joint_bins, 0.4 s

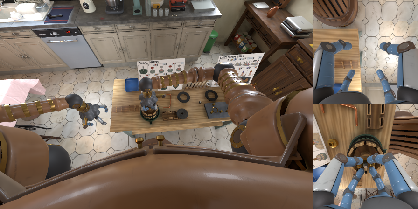R joints 29 65 -109 119 59 -86 -38, 450 17 965, 0 0 -100, -69 73 0, 29, tips 0 -25 176, 24 -5 176, 3 24 176, -25 5 175. L joints 79 89 -134 126 59 -56 12, 407 417 932, 0 0 -100, -70 71 0, 118, tips 0 69 179, 68 0 179, 0 -69 179, -69 0 179. Torso joints 520. Base. Camera 97 -3 1742, 42 -5 -91, -11 -99 0

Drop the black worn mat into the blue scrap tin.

150 143 130 153 140 124 120 81 128 115 130 142 132 130 126 142 129 114 124 131 128 128 128 128 128 128 128 154 128 128 128 128 128 128 128 128 128 128 128 128 128 128 128 128
